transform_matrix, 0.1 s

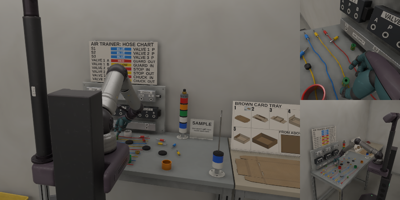R 678 145 53, -24 35 -90, 84 55 -1, 34, tips 15 12 125, 15 78 126, 7 44 74, -10 40 66, -21 39 59. Base. Camera -801 -381 641, 95 20 -24, 21 -98 1
matrix: -0.494 0.836 -0.239 0.678 0.757 0.549 0.355 0.145 0.428 -0.006 -0.904 0.053; gripper: 0.034; thumb: 0.015 0.012 0.125; index: 0.015 0.078 0.126; middle: 0.007 0.044 0.074; ring: -0.010 0.040 0.066; little: -0.021 0.039 0.059
base: 0.000 0.000 0.000

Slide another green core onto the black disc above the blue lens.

matrix: -0.494 0.836 -0.239 0.678 0.756 0.549 0.356 0.145 0.428 -0.005 -0.904 0.038; gripper: 0.029; thumb: 0.015 0.016 0.125; index: 0.015 0.073 0.125; middle: 0.007 0.044 0.073
